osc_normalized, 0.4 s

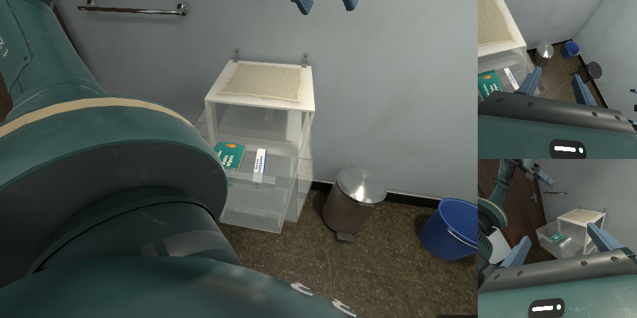R 412 -48 699, -2 100 -7, 99 3 13, 110. L 385 308 767, 76 -6 -65, 9 -97 21, 61. Camera 75 68 820, 40 59 -70, 83 -56 0

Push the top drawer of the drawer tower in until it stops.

[0.000, 0.000, 0.000, 0.000, 0.000, 0.000, -1.00, 0.001, -0.056, -0.205, 0.128, 0.363, 0.194, 0.22]
